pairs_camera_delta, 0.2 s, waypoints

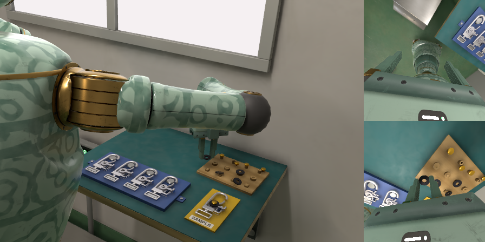R 78 105 1121, -5 90 43, 96 -8 28, 25. L -440 -16 987, -6 91 42, 98 14 -16, 110. Camera 629, 6 -90 -42

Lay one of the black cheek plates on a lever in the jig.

R: position x=-55 y=-2 z=-2 rotation rx=-0.3 ry=+0.4 rz=+0.6 grip=-4 | L: position x=+0 y=+0 z=+0 rotation rx=+0.1 ry=+0.3 rz=+0.1
